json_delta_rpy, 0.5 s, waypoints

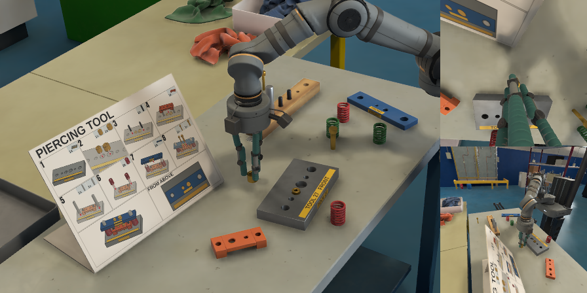R 542 355 54, 1 0 -100, 83 -55 1, 24. Base. Camera -315 1513 1081, 53 -65 -55, -80 -59 -8

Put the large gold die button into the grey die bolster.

{"arm": {"position": {"x": -99.9, "y": -36.4, "z": 24.0}, "rotation": {"roll": -0.5, "pitch": 0.2, "yaw": 8.5}, "grip": 0.10}, "base": {"forward": 0.1, "left": 0.0, "turn_left": 0.0}}
